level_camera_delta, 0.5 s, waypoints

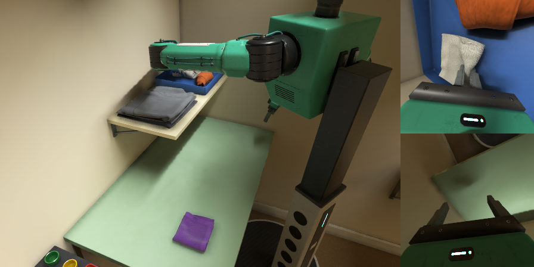R 413 758 1300, -22 96 16, -56 1 -83, 96. L -86 571 1462, 22 82 53, -31 58 -76, 13. Base. Camera 953, 1 56 83, 100 -2 0

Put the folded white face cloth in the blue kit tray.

R500500500500500500500 L504501509499500500496 B500500500
